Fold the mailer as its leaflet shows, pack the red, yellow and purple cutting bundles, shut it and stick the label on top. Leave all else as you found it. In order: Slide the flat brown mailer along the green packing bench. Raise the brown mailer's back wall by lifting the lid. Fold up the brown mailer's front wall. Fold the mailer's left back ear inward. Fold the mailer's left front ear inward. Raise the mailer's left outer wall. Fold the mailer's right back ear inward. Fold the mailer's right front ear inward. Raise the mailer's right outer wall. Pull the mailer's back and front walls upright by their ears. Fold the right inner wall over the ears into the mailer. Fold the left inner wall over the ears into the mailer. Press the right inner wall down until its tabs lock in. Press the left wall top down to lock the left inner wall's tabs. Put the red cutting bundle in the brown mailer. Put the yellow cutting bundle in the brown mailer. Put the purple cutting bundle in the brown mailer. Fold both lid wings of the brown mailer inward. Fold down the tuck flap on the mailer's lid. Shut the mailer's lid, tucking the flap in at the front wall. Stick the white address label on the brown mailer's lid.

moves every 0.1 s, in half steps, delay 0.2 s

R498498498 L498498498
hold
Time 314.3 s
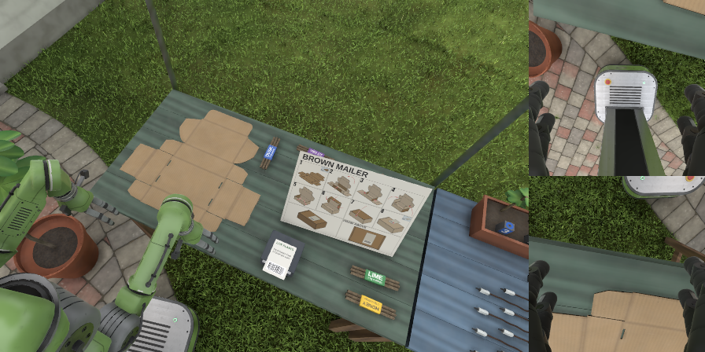C561 R451745323500600500402500521126t518426647i518574647m482574647r482426647e419705257 L368735343500600500598500479126t518574647i518426647m482426647r482574647e326693282

Re502512504 Le500498500
hold
L500500498
hold
R500500498
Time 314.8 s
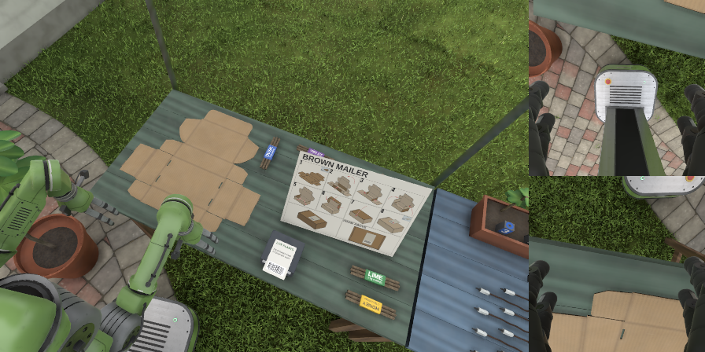C561 R451745323500600500402500521126t518426647i518574647m482574647r482426647e419706257 L368735343500600500598500479126t518574647i518426647m482426647r482574647e326693282

hold
hold
hold
B503502492
B509506476
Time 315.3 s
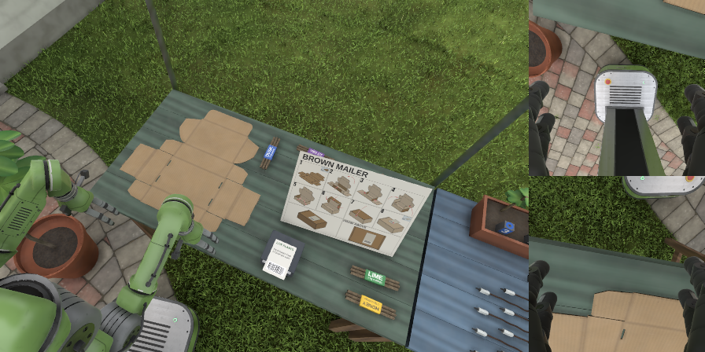C561 R451745323500600500402500521126t518426647i518574647m482574647r482426647e419706257 L368735343500600500598500479126t518574647i518426647m482426647r482574647e326693282

B515510458
B520513446
B521514443
B519513448
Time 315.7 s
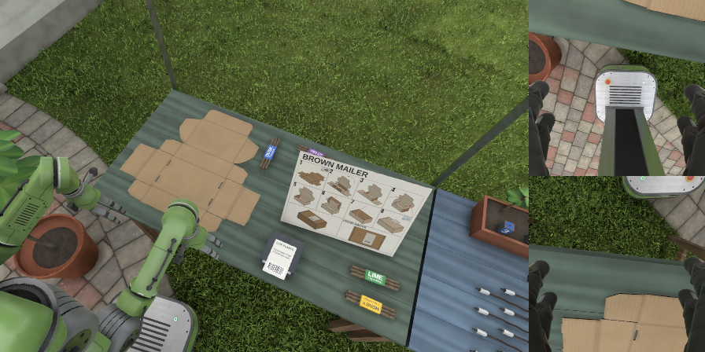C561 R457744319500600500405500531126t518426647i518574647m482574647r482426647e418706258 L377735348500600500595500469126t518574647i518426647m482426647r482574647e328693292

B514509462
B507504481
hold
hold
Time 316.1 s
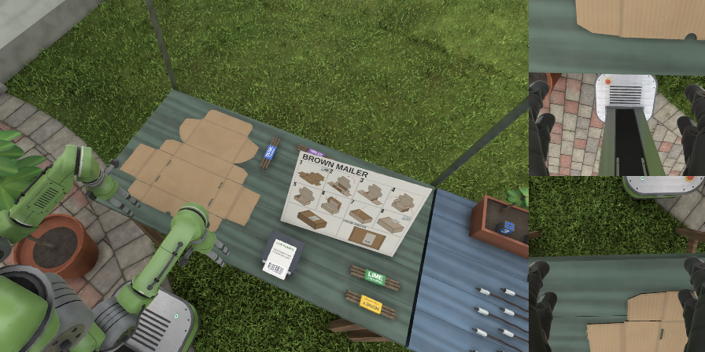C561 R461745317500600499409500542126t518426647i518574647m482574647r482426647e416706258 L385736355500600500591500458126t518574647i518426647m482426647r482574647e331693304

hold
hold
hold
hold
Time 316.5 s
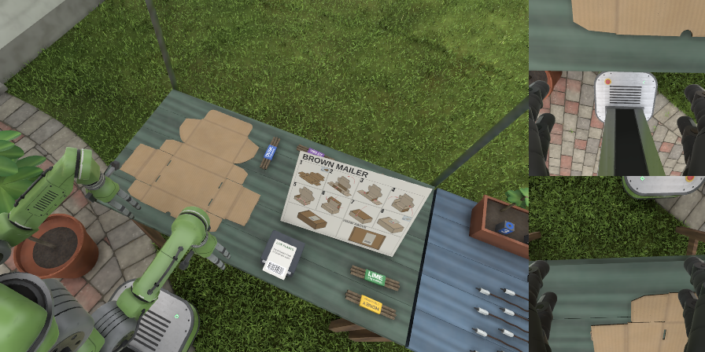C561 R462744314500600500409500542126t518426647i518574647m482574647r482426647e416706258 L386735353500600500591500458126t518574647i518426647m482426647r482574647e331693303

hold
hold
hold
hold
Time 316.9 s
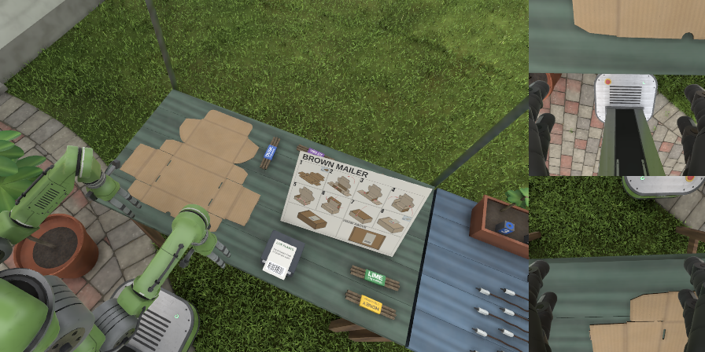C561 R462745316500600500409500542126t518426647i518574647m482574647r482426647e416706258 L386735354500600500591500458126t518574647i518426647m482426647r482574647e331693303

R523496490497496490500t500502501i500497501m500497501r500503501 L492500517508492503500t500499500i500501500m500501500r500499500
R552492483492492477500t500506502i500490503m500490503r500510503e502492502 L484502543517484506500t500498500i500502500m500502500r500498500e507518507
R581482474486486464500t500502501i500497501m500497501r500503501e504488502 L473500568527476511500t500495502i500507503m500507503r500493503e509522511
R600472466481482454500t500508502i500488503m500488503r500512503e502492502 L467498583535470512500t500498500i500502500m500502500r500498500e511522511
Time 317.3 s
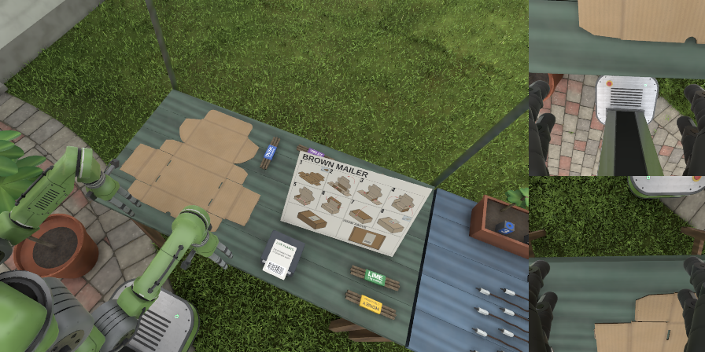C561 R467744313508600498408508539126t518428648i518570648m482570648r482430648e416706259 L384735358498600506593504464126t518573647i518427647m482427647r482573647e331695304

R608460463477482449500t500499498i500503498m500503498r500497498 L465492589539468512500t500496501i500507502m500507502r500493502
R607448461473482449500t500502501i500496501m500496501r500504501 L461486588541468510500t500501499i500499499m500499499r500501499
R602436462471480449500t500513502i500480502m500480502r500520502 L461478588543468509500t500497501i500504501m500504501r500496501
R596428466471480449500t500501499i500502499m500502499r500498499 L461474588546470507500t500490502i500514503m500514503r500486503
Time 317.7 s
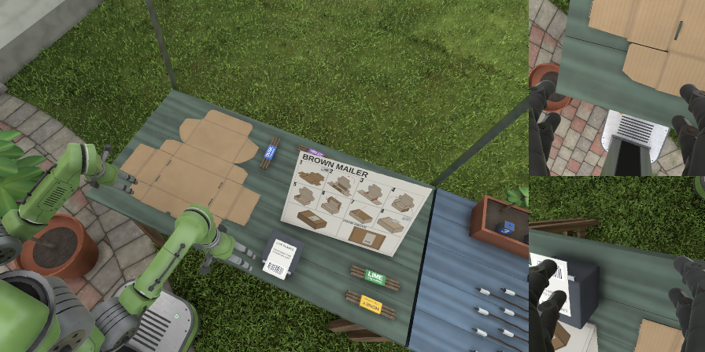C561 R490736306541590486413543523119t518431648i518566649m482566649r482434649e417705260 L376734377486595529598518489120t518569648i518433648m482433648r482567648e334699307

R592418469469482451500t500504499i500496500m500496500r500504500 L463466587548472505500t500499500i500500499m500500499r500500499
R583410472465484452500t500494497i500512496m500512496r500488496 L463460583548474505500t500495500i500507501m500507501r500493501
R575402476463484452500t500501500i500500499m500500499r500500499 L465454581548476503500t500505498i500492497m500492497r500508497
R569396479461484452500t500498498i500505497m500505497r500495497 L465450581548478501500t500498500i500502500m500502500r500498500
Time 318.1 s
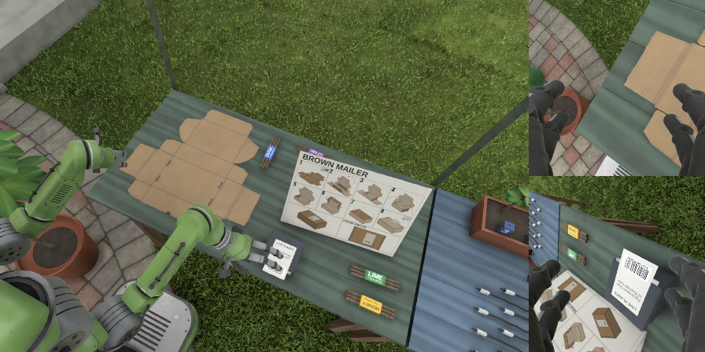C561 R511719300571566475432573499107t518437648i518560649m482560649r482440649e419706261 L368727396473580553596522516111t518565648i518438649m482438649r482562649e336703309

R560390484459484453500t500499499 L468442577550480499500t500503499i500495498m500495498r500505498
R549384489459484453500t500499499i500502499m500502499r500498499 L472438574553482497500t500501499i500498498
R541380494455486453500 L477434570553486497500m500497498r500503498
R532378501452486455500t500502500 L479430566553490495500t500499499i500500499m500500499r500500499
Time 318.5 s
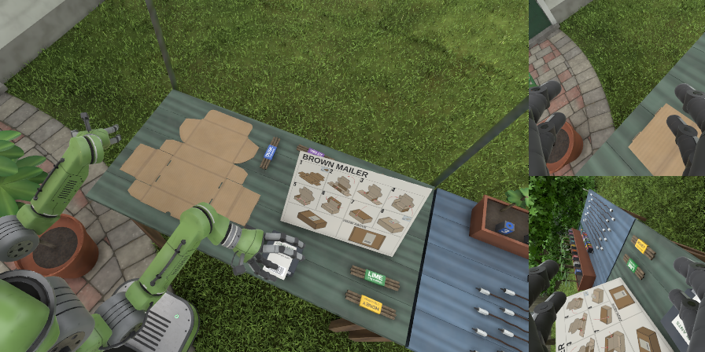C561 R525695296590531471460586469113t518435647i518564647m482564647r482436647e420707263 L361715413463558573592512537114t518566647i518435647m482435648r482565648e338706313

R521376510448488456500i500499500m500499500r500501500 L485424565553494495500
R512376517446488456500t500503500i500498500m500498500r500502500 L490422561555498494500t500498500i500501500m500501500r500499500
R503376528444490456500t500504501i500495501m500495501r500505501 L498418558555502494500m500501500r500499500
R494380536442490456500t500511501i500484502m500484502r500516502 L504416555555506494500t500498500i500502500m500502500r500498500
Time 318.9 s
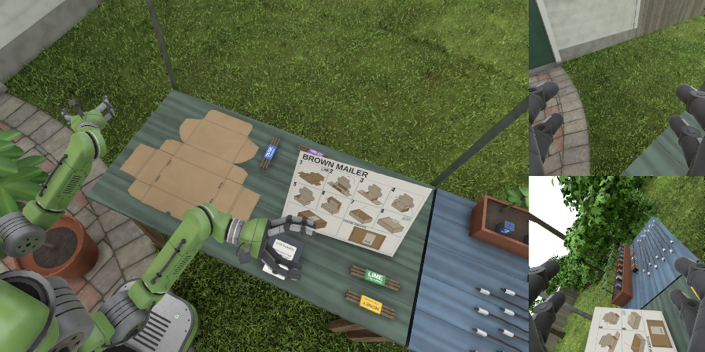C561 R531669298597492475490576436110t518437646i518563647m482563647r482437647e422707264 L358699428460529587590493543113t518565646i518435647m482435647r482565647e339708316

R485390545440492456500t500500501i500498500m500498500r500502500 L513418550551512493500t500496501i500507501m500507501r500493501
R478398552438494457500t500508501i500487501m500487501r500513501 L522422544549518493500t500499500i500502500m500502500r500498500
R472412559436496461500t500496499i500505498m500505498r500495498 L530428539545524495500t500496501i500506501m500506501r500494501
R467422565436498461500t500501499i500497499m500497499r500503499 L536434536541528494500t500491501i500513501m500513501r500487501
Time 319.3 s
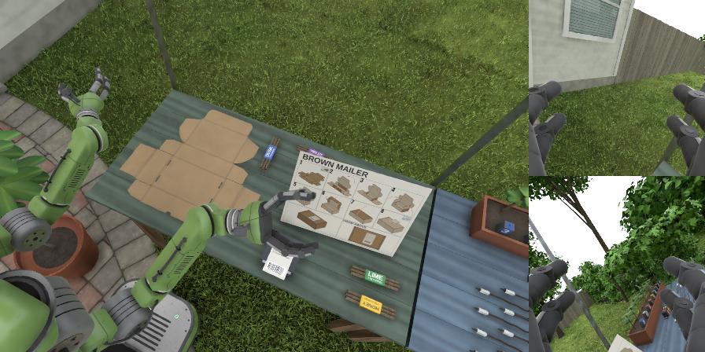C561 R528644308589456492513542410095t518443648i518554648m482554648r482446648e423707265 L361681439467497594592475531106t518562647i518440647m482440647r482560647e341710321

R466438571433498463500t500497499i500506499m500506499r500494499 L543444533535532496500t500501500i500501500m500501500r500499500
R466452575433498465500t500501499i500503499m500503499r500497499 L551456529528536497500t500496500i500506500m500506500r500494500
R466468577433500467500 L556468526522540498500t500503499i500493499m500493499r500507499
R467480581433500467500t500502500i500500499m500500499r500500499 L560478524516540498500t500501499i500495499m500495499r500505499
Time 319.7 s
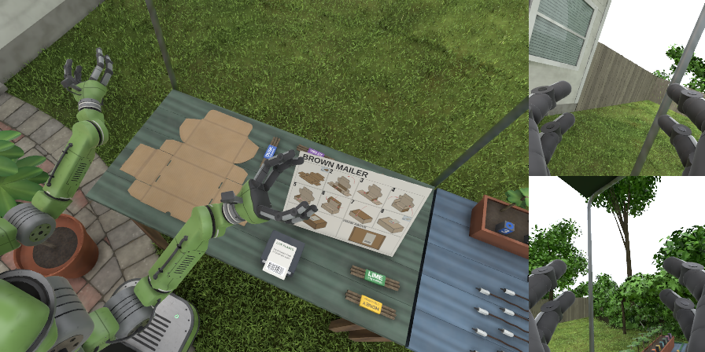C561 R522630324575437519518492402097t518443647i518556647m482556647r482444647e425707266 L371668447488473596594467503097t518558648i518446648m482446648r482554648e341711325

R471498581431498469500t500501500i500499500m500499500r500501500 L560492522508540499500t500502499m500495499r500505499
R473512582430496473500t500502500i500498500m500498500r500502500 L562504521502542500500t500499499i500499499m500499499r500501499
R474528580430496475500t500505500i500494501m500494501r500506501 L562518521494544499500t500499500
R474540574430496475500t500501500i500497500m500497500r500503500 L558530518486542497500t500498500i500502500m500502500r500498500
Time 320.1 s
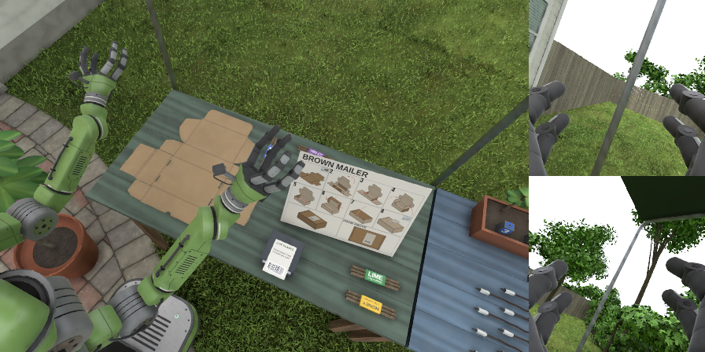C561 R515629342561439550511444418095t518445646i518556646m482556646r482444646e427707267 L385666452514466593591467474101t518559646i518441647m482442647r482558647e341710329

R477550564432494475500t500503501i500493501m500493501r500507501 L551538515481538494500i500501500m500501500r500499500
R482554554436494477500t500498500i500500499m500500499r500500499 L545544513477536494500i500502500m500502500r500498500
R486560543440494480500t500500501i500498500m500498500r500502500 L541546508473534493500t500498501i500505501m500504501r500496501
R489566533440494480500t500501500i500502500m500502500r500498500e508498503 L538550504469530491500t500501500i500501500m500501500r500499500e499394514
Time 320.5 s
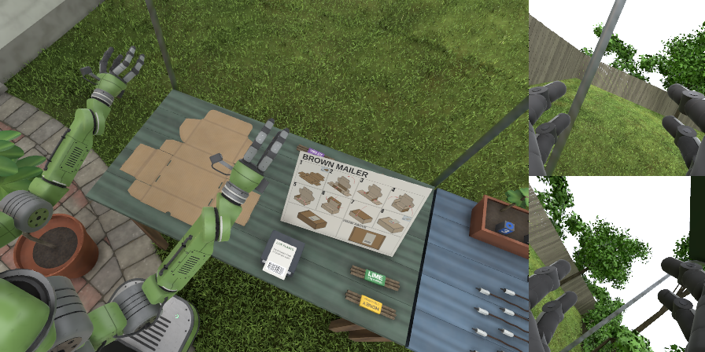C561 R511640358550460577500411454086t518448647i518550647m482550647r482450647e429707269 L397674457539477589579459455098t518557646i518443646m482443646r482557646e340698331

R490570523440494482500t500501500i500499500m500499500r500501500 L536556500465528490500t500499500i500504500m500503500r500497500
R495576514440496482500t500504499i500494500m500494500r500507500 L536560498461528492500t500494500i500510500m500510500r500490500
R497584506440496482500t500502500i500498500m500498500r500502500 L533564493458526494500t500497500i500501500m500501500r500499500e503460524
R501586494436494481500t500507500i500492500m500492500r500508500 L531570489454524495500i500497500e504492523
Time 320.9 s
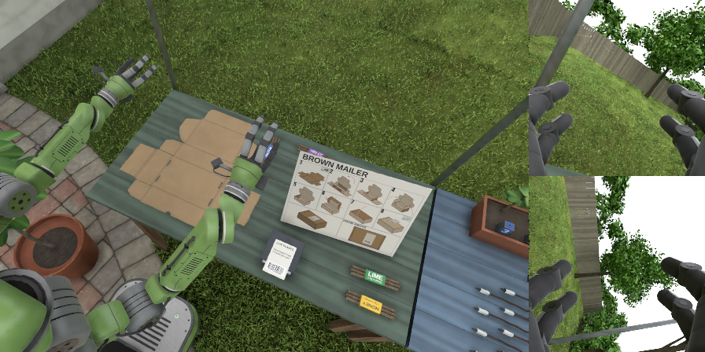C561 R509656364543490589487401495085t518449647i518549647m482549647r482451647e431706269 L406686457556494583566442452090t518555647i518449647m482448647r482552647e341679335

R502590482432494481500t500502500i500501500m500501500r500499500 L528578487448520497500t500501500i500496500m500497500r500503500e506498523
R506592466430494481500t500501500i500497500m500497500r500503500e504488502 L520578482444516498500e505494525
R509596451427494482500i500502500m500502500r500498500e506498503 L510582477442512500500t500499500e505496525
R513588437427492482500t500501500 L503580474441508502500i500501500m500501500r500499500e503496524
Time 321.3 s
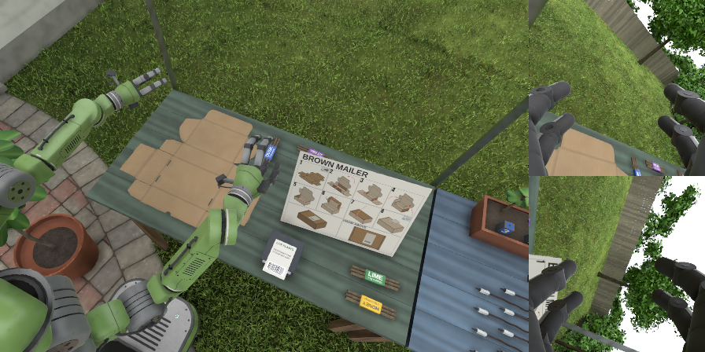C561 R510677360541527587472413540077t518453647i518546647m482546647r482455647e432704269 L413702454568520571557426466090t518554647i518447647m482447647r482553647e341678339

R516580427427492484500t500502500i500500499m500500499r500499500e510490503 L495578473441504506500t500498500i500502500m500502500r500498500e505496527
R517572413429494487500t500503500i500494500m500494500r500506500e510494505 L485576472441498508500t500495500i500506500m500505500r500495500e503496524
R516568401427494488500t500502500i500498500m500498500r500502500 L475574471441494510500t500498500i500502500m500501500r500499500e503500524
R515554391427494490500t500504500i500494500m500494500r500506500 L465568470444490512500t500496500i500506500m500506500r500494500e501502524
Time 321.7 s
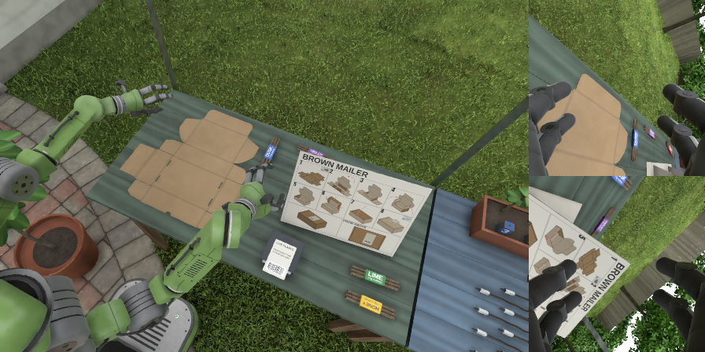C561 R513696345543562566460448575075t518454647i518545646m482545646r482455647e434703269 L412721449569549554559419498086t518551647i518449647m482449647r482551647e342678343

R516542389430494493500t500510499i500487499m500487499r500512499 L457560473448486513500t500491500i500515500m500515500r500485500e501504524
R512528405444496496500t500501500i500499500m500499500r500501500 L458548478457486512500t500501500i500502500m500501500r500499500e500504522
R507514428460498498500i500504500m500504500r500496500 L466532482469490511500t500503500i500495500m500496500r500504500e500504518
R502504462478500498500 L481514490483494506500i500492500e501502510
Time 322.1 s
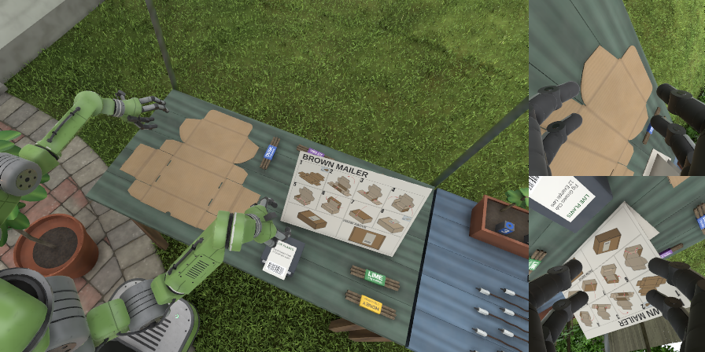C561 R517706322545583532454491588058t518461646i518536646m482536646r482464646e436700269 L404735443560571537564430532069t518544647i518459647m482459647r482541647e342679347

Ri500504500m500504500
hold
R498498500e490476497
Re490476495
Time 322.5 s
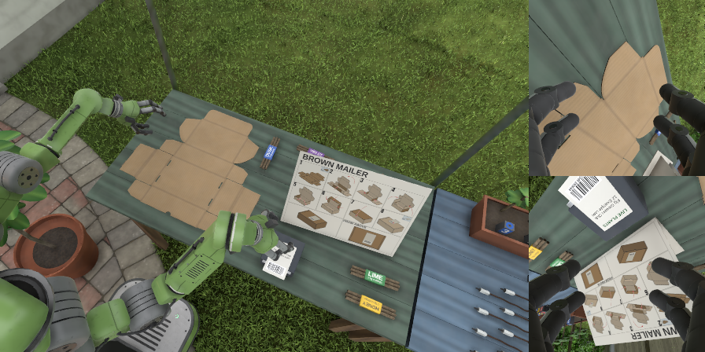C561 R517707317546585524454500589069t518457647i518542646m482542646r482457647e436700270 L401737442557576533565434539081t518549647i518452647m482452647r482548647e342679348

Re490476495
Re491476493 L498498498
R496498498
Re488476495
Re491476493
hold
R498498498500500500500
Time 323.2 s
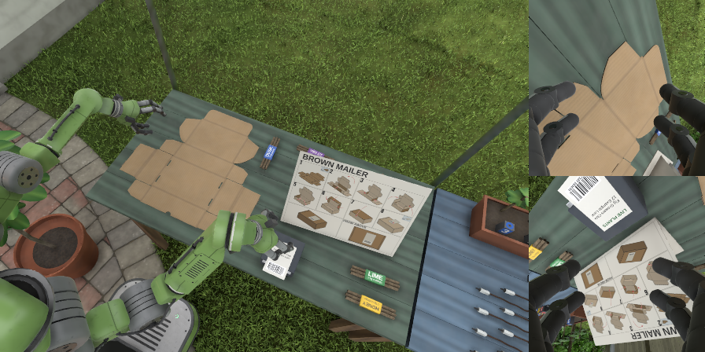C561 R517707317546585524454500589070t518457647i518543646m482543646r482457647e435698269 L402737442557576533565434538082t518549647i518452647m482452647r482548647e342679348

R490512517502496500500 L498504498
R476534554504486500500 L500516498
R465552581506480503500e493510505 L500524498e502520502
R463554589508478503500e491502505 L500526498e502524502
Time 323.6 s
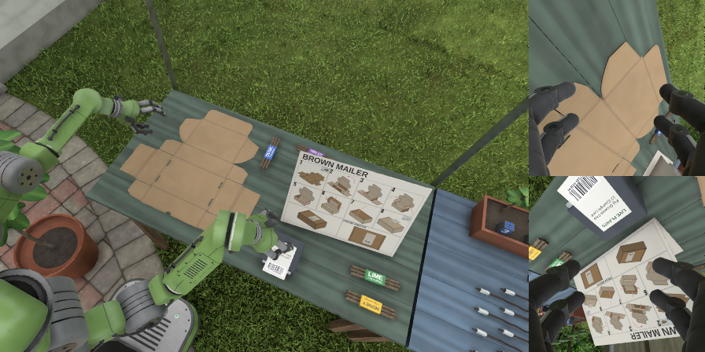C561 R516709320545585526452499587070t518457647i518543646m482543646r482457647e434699269 L401738442557575533565434538082t518549647i518452647m482452647r482548647e342680348

R463556589510478501500e488500503 L498528498e502522502
R461554588512478501500e490500501 L498526498e502520504
R461556588510478501500e491500505 L498528496e502520504
R463556587510478501500e497498506 L500526496e502520504
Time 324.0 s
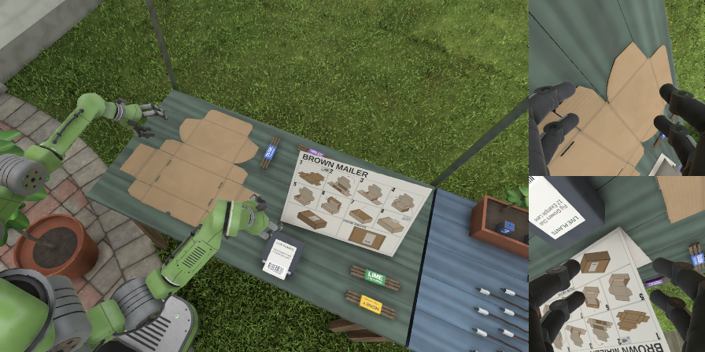C561 R508721339539585537438494579070t518457647i518543646m482543646r482457647e430700271 L402744442557576533565435538082t518549647i518452647m482452647r482548647e342684349

R463554589510478501500e501498508 L500526496e502516504
R463554589510478503500e501500510 L500526498e503512506
R465556589510478503500 L500524498
R465556589510478503500 L500520498
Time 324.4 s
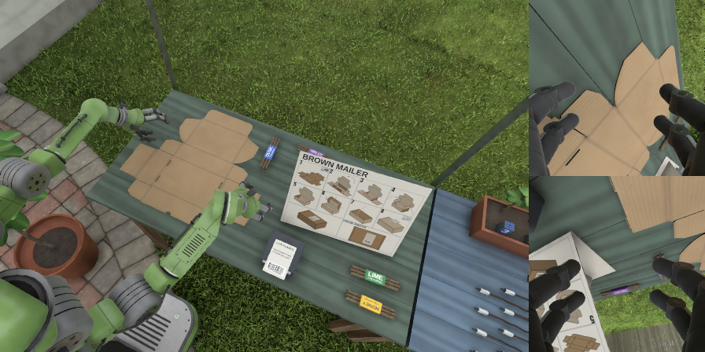C561 R500733359531582548427488567070t518457647i518543646m482543646r482457647e430699274 L402749441557576533565434538082t518549647i518452647m482452647r482548647e342688349

R462554591510478501500 L498516496
R463554589510478501500 L498514496
R463554587510480501500 L498514496
R465554587510480503500 L498514498
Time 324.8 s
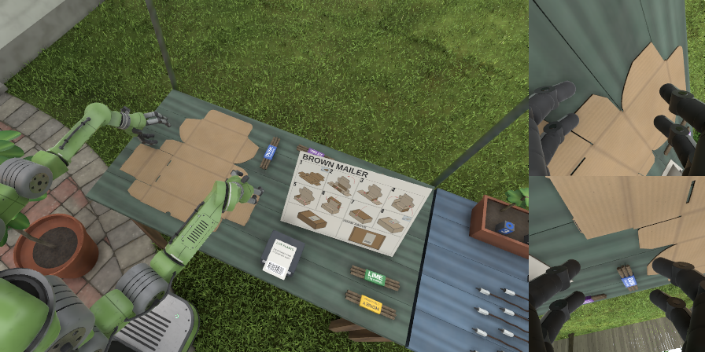C561 R492745378521580556417484554070t518457647i518543646m482543646r482457647e433701282 L402754441557575533565434538082t518549647i518452647m482452647r482548647e342689349

R471556567508482501500 L498514498
R484556535506490501500 L500514498
R486546503 L497508488
R476520479 L491502471
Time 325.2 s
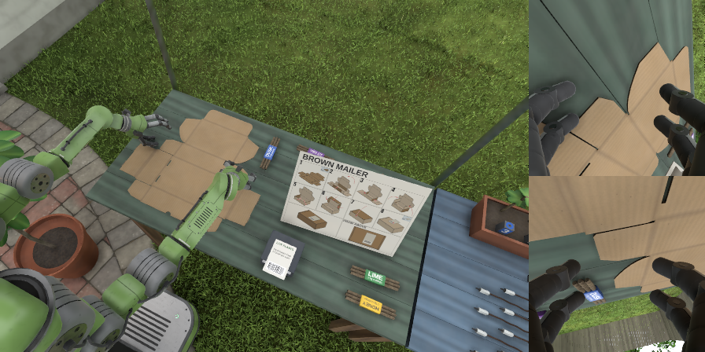C561 R486757395512577563411480542070t518457647i518543646m482543646r482457647e436702290 L402758441557576533565434539082t518549647i518452647m482452647r482548647e342690350

R460506464 L475500455
R446504454 L455500449i500498500m500498500
R441504452 L445500450
R443504452 L442502454
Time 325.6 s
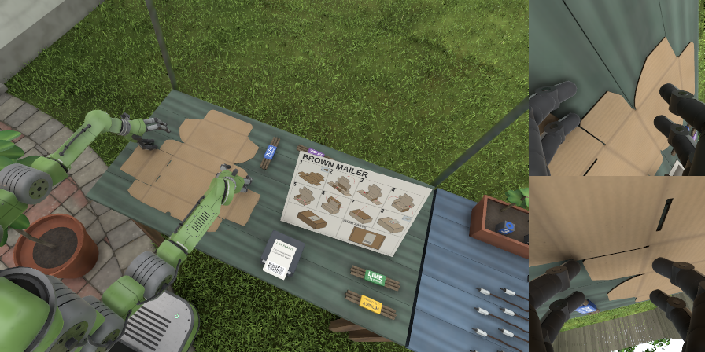C561 R480761391512576564411480541070t518457647i518543646m482543646r482457647e431706283 L399758435557575533565434538081t518549647i518452647m482453647r482548647e339693341

R444504454 L444502456m500497500
R448504456t501500500 L446502458m500497500
R450504457 L450502459i500498499m500496499
R450504457 L450502457
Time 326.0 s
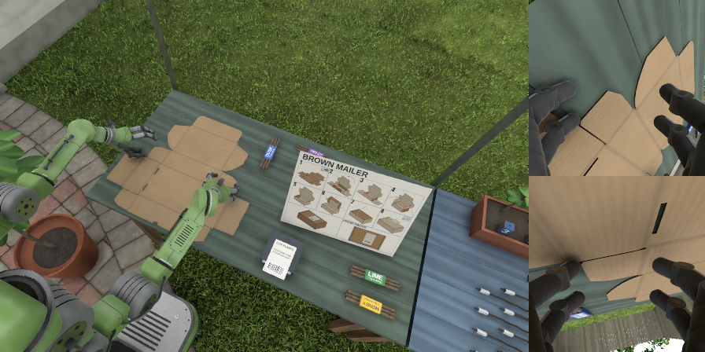C561 R468761381512576564411480541070t518457647i518543646m482543646r482457647e423708272 L387758426557575533565434538081t518549647i518452647m482453647r482548647e333696330

R459506466 L461502466
R478504482 L480500482i500497500
R491490493t501500500 L495484506500502498500m500496500
R490466497496498502500 L505456527503504494500i500500501
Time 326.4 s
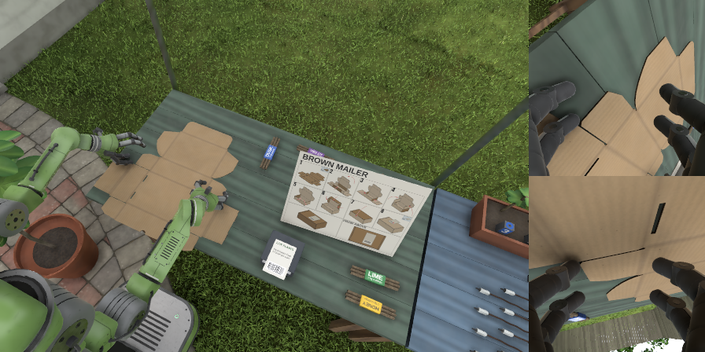C561 R459761374513576564411480541070t518457647i518543646m482543646r482457647e418709265 L378758419557575533565434538082t518549647i518451646m482452646r482548647e329697323

R469456489492498501500 L513442548507506487500m500500501
R435474469486498501500 L521450565510510477500m500502500
R414494455482498498500t499500500 L524464575513512469500i500501500
R408500452482498498500 L526468581515514467500
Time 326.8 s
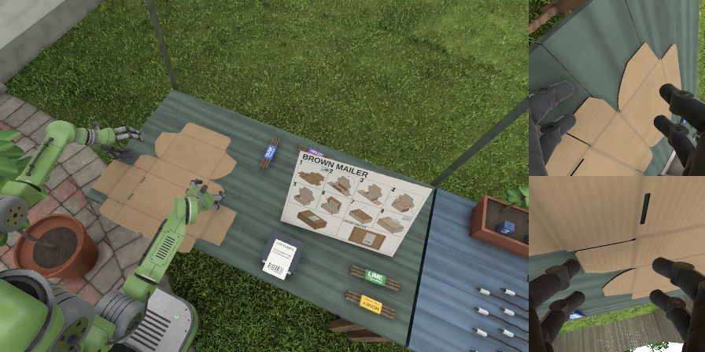C561 R455755372511579560411481541070t519457647i518543646m482543646r482457647e417706262 L381750426563570533562429534083t518549647i518450647m482449647r482548647e330695331

R406502454482498500500 L524478575515512471500
R408502454482498500500 L526494561512508477500
R410502454480498500500 L522516538510504483500
R408502452480496500500 L518538518
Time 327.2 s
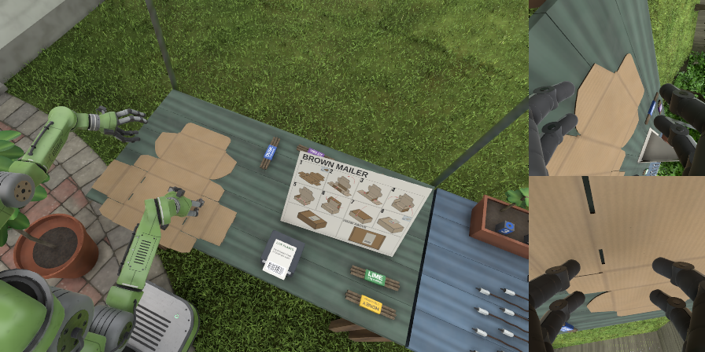C561 R435755362512586550410488542070t518457647i518543646m482543646r482457647e414704254 L386744442579552532547414521082t518549647i518451647m482451646r482548647e330693349

R408502452482496500500 L512540503502500498500
R408502452482496500500 L506522497
R410504454482498500500
R416508457482498500500
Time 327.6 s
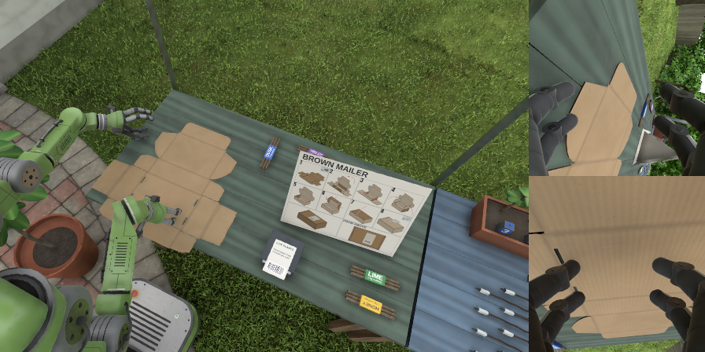C561 R416756352512592538409495541070t518457647i518543646m482543646r482457647e415701251 L390751447583546533543411517082t518549647i518451647m482451646r482548647e331694354

R435522467486498501500
R464542482492498499500
R487548491
R496538496498500502500
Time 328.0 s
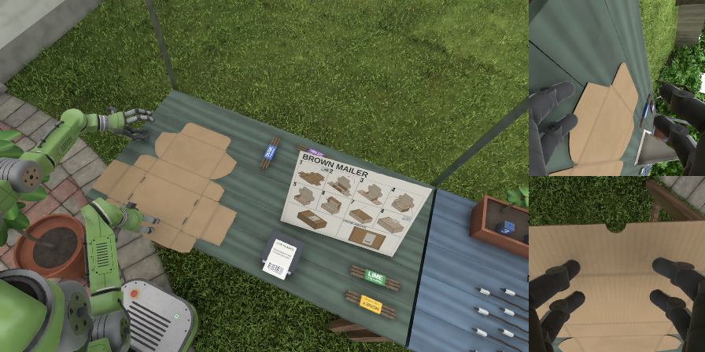C561 R400759345512595529409500541070t518457647i518543646m482543646r482457647e416700253 L390751446582546533543411517082t518549647i518451647m482451646r482548647e331694354

R498524496
Ri500502501
hold
R502510496t501500500i500503501
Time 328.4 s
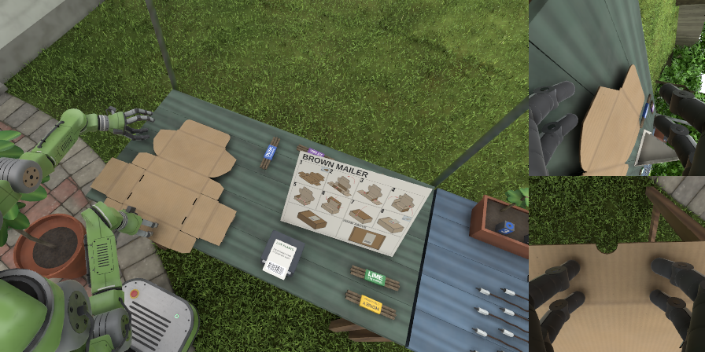C561 R399765344512595528409500541069t518457647i518541646m482543646r482457646e416701254 L390751446582546533543411517082t518549647i518451647m482451646r482548647e331694354

hold
hold
Rt500501500i500504501 L526502487
L551506475
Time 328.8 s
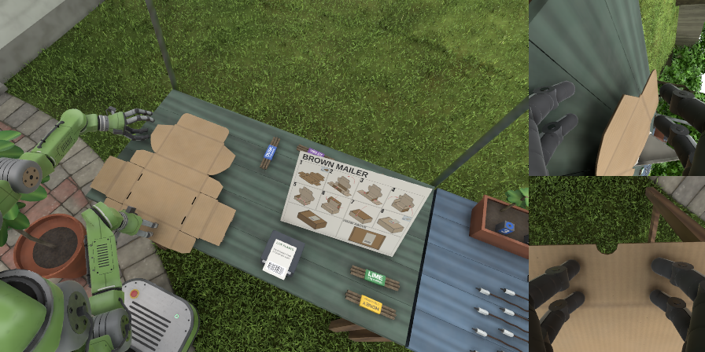C561 R399765344512595527409500541069t519457647i518541646m482543646r482457646e416702254 L390751446582546533543411517082t518549647i518451647m482451646r482548647e331694354

Ri500504502 L561510470
Ri500505502 L561508470
L559510470500498500500
R502504498500500498500i500505501 L555508472m500501500
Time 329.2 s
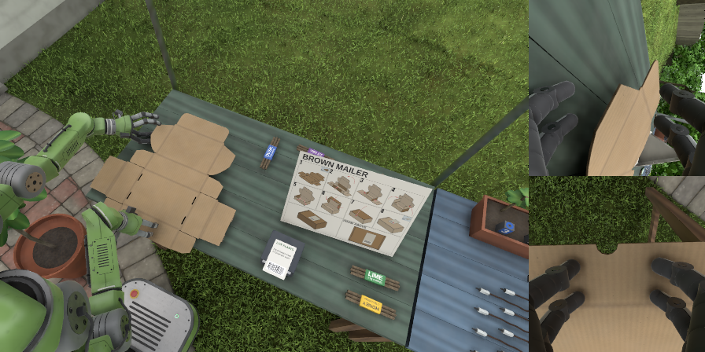C561 R399765344512595528409500540068t519457647i518542646m482543646r482457646e416702254 L400753442582546533543411517082t518549647i518451647m482451646r482548647e336696350

R510476505504500496500r500499501 L534504481t500496500i500506500m500507500r500494500
R518446516513500491500i500505501 Lt500498500i500502500m500502500r500499500
R539446534534502483500i500502500 L500498498t500496500i500506500m500506500r500494500
R556468544551502477500i500498499r500501500 Lt500494500i500509500m500510500r500491500
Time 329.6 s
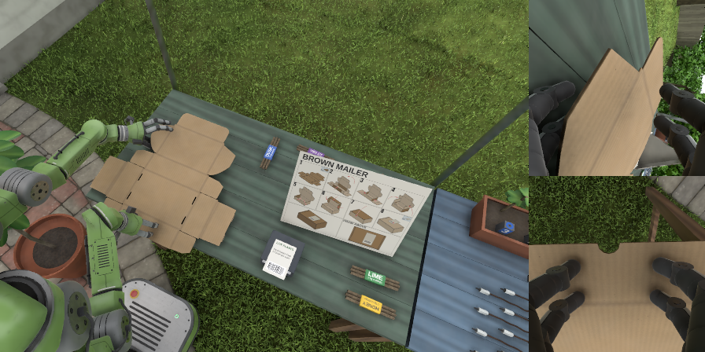C561 R401762345513595530408500540072t519457647i518545648m482543646r482457647e416701253 L409755437582546534543411518078t518547647i518453647m482454646r482546647e339698347

R565484547557500474500i500497499 Lt500492499i500512499m500513499r500488499
R562492545555500476500 Lt500501500i500498500m500499500r500503500
R541510532538500482500 Lm500493500r500507500
R520528518521500490500 Lt500501500i500496500m500494501r500504500
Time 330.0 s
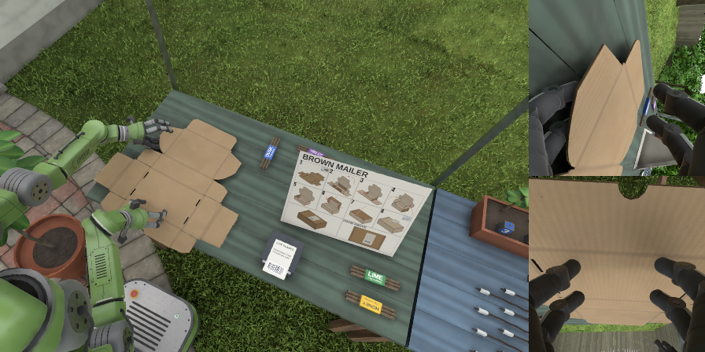C561 R413755356526576559409500541071t519458647i518544647m482543646r482457647e419705244 L409754437582546534543411518061t518540646i518463646m482463646r482537647e338698347

R507542509 Lt500501500i500498500m500496500r500502500
R504544504t500499500 L500498496502502500500t500499500i500501500m500499500r500499500
R502528500 L512498485513512507500i500499500m500502500
L523498474524522517500i500501500m500501500
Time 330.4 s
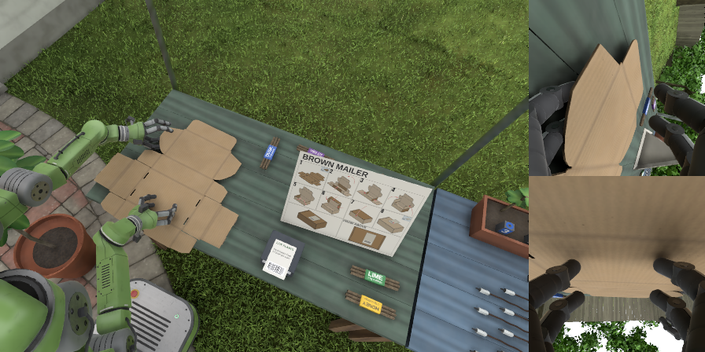C561 R417761360531566569409500541070t519457647i518543647m482543646r482457647e418708244 L409754437582546533543411518070t518544647i518457647m482454647r482543647e339698347

R503514494 L525494472530528521500t500495500i500508500m500509500r500492500
Rt500501500 L521484474530530519500t500488499i500517498m500518499r500483498
L513476473528530519500t500481497i500528494m500530496r500473494
L507468473528530517500t500502500i500498500m500502500r500504500
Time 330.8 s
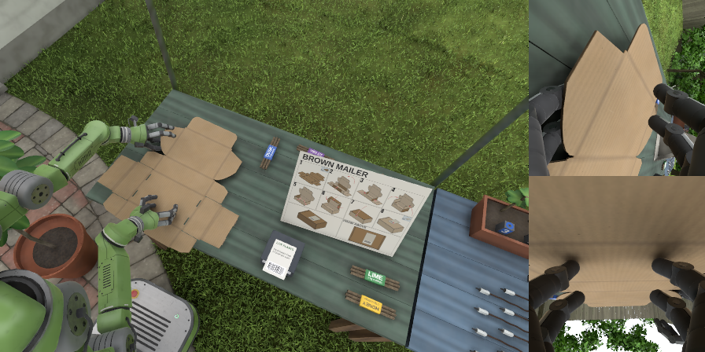C561 R417762361531565569409499541070t518456646i518542646m482543646r482457647e418708244 L413754433582550529554416494065t518540647i518459647m482455646r482539647e340698345

Ri500502501 L503464474529532515500i500489502
Rt501502501i500503501 L499468474529534515500t500504502i500490503m500496502r500510503
L494472477529534515500t500502501i500493501m500496501r500506501
Ri500503501 L490474479529534513500t500500499i500498500m500500501r500501500
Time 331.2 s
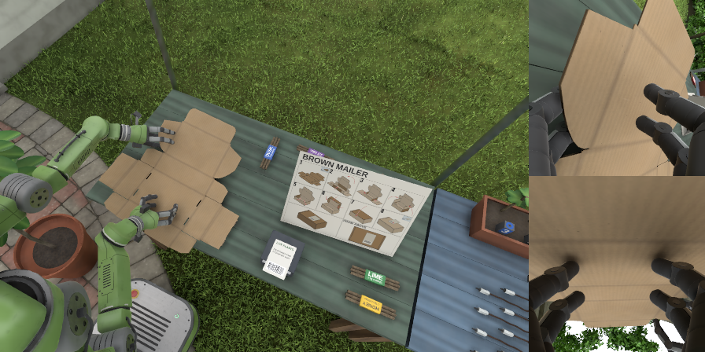C561 R417761361531565569409499541070t518456646i518542646m482543646r482457647e418708244 L414748427581555521559427464060t518538646i518461647m482461647r482535646e340698342

Rt502502500 L488478477529536511500t500502500m500501500
Ri500503501 L488480477529536511500t500498500i500500499m500501499r500498500
L486480478529534511500t500492499i500511499m500511498r500489498
Ri500504501 L484480476527536511500t500483497i500525496m500524495r500477495
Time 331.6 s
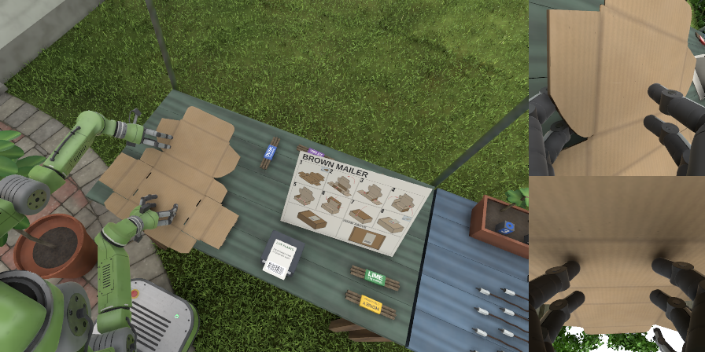C561 R417761361531565569409500541070t518457647i518542646m482543646r482457647e418708244 L412744422580559513552444436066t518538647i518456647m482458648r482537647e339697341

L485480474527538509500t500476493i500538491m500536490r500467489
L485480472525538509500t500484495i500530492m500528492r500477492
Ri500505501 L483480470523538506500t500513503i500494502m500492502r500517504
Rt502504501i500506501 L481478468524540504500t500514505i500486506m500486505r500521508
